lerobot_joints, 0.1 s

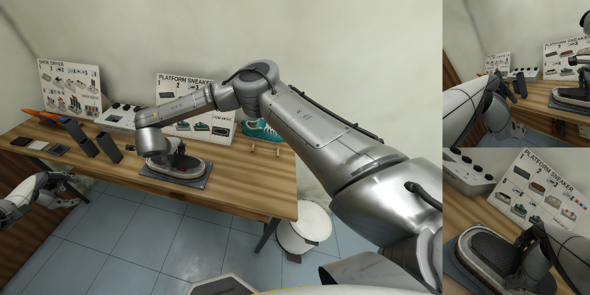R joints 91 15 -95 77 -121 80 -66, 625 76 71, 0 1 -100, 90 -43 0, 59, tips 12 12 134, 25 86 136, 6 87 135, -12 88 132. L joints 49 105 -96 138 -25 -37 145, 481 351 171, 32 -34 -89, -94 -25 -24, 31, tips 13 -18 134, 16 -84 135, 7 -47 80, -11 -43 71. Torso joints 709. Base. Camera 133 -15 628, 67 -16 -73, -23 -97 0
{"right_j1.pos": 91.4, "right_j2.pos": 15.2, "right_j3.pos": -95.1, "right_j4.pos": 76.5, "right_j5.pos": -120.5, "right_j6.pos": 79.9, "right_j7.pos": -66.4, "right_grip.pos": 57, "right_thumb_x.pos": 12.2, "right_thumb_y.pos": 11.5, "right_thumb_z.pos": 133.9, "right_index_x.pos": 24.6, "right_index_y.pos": 86.1, "right_index_z.pos": 135.7, "right_middle_x.pos": 6.4, "right_middle_y.pos": 87.5, "right_middle_z.pos": 135.1, "right_ring_x.pos": -11.6, "right_ring_y.pos": 88.2, "right_ring_z.pos": 131.6, "left_j1.pos": 49.1, "left_j2.pos": 104.9, "left_j3.pos": -95.7, "left_j4.pos": 138.1, "left_j5.pos": -25.0, "left_j6.pos": -36.5, "left_j7.pos": 145.2, "left_grip.pos": 30, "left_thumb_x.pos": 13.2, "left_thumb_y.pos": -17.9, "left_thumb_z.pos": 133.7, "left_index_x.pos": 16.0, "left_index_y.pos": -83.7, "left_index_z.pos": 135.4, "left_middle_x.pos": 7.1, "left_middle_y.pos": -46.9, "left_middle_z.pos": 80.5, "left_ring_x.pos": -10.6, "left_ring_y.pos": -43.3, "left_ring_z.pos": 71.2, "t1.pos": 709.4, "forward.pos": 0.0, "left.pos": 0.0, "turn_left.pos": 0.0}

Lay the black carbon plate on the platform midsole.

{"right_j1.pos": 90.5, "right_j2.pos": 14.0, "right_j3.pos": -95.7, "right_j4.pos": 74.6, "right_j5.pos": -120.7, "right_j6.pos": 79.6, "right_j7.pos": -67.0, "right_grip.pos": 42, "right_thumb_x.pos": 12.2, "right_thumb_y.pos": 23.9, "right_thumb_z.pos": 133.0, "right_index_x.pos": 24.1, "right_index_y.pos": 80.1, "right_index_z.pos": 135.3, "right_middle_x.pos": 6.3, "right_middle_y.pos": 84.5, "right_middle_z.pos": 134.5, "right_ring_x.pos": -11.5, "right_ring_y.pos": 85.5, "right_ring_z.pos": 131.4, "left_j1.pos": 49.1, "left_j2.pos": 104.9, "left_j3.pos": -95.7, "left_j4.pos": 138.1, "left_j5.pos": -25.0, "left_j6.pos": -36.5, "left_j7.pos": 145.2, "left_grip.pos": 31, "left_thumb_x.pos": 13.4, "left_thumb_y.pos": -17.8, "left_thumb_z.pos": 133.7, "left_index_x.pos": 16.0, "left_index_y.pos": -83.6, "left_index_z.pos": 135.4, "left_middle_x.pos": 7.1, "left_middle_y.pos": -46.9, "left_middle_z.pos": 79.7, "left_ring_x.pos": -10.7, "left_ring_y.pos": -43.9, "left_ring_z.pos": 71.1, "t1.pos": 709.4, "forward.pos": 0.0, "left.pos": -0.1, "turn_left.pos": 0.0}
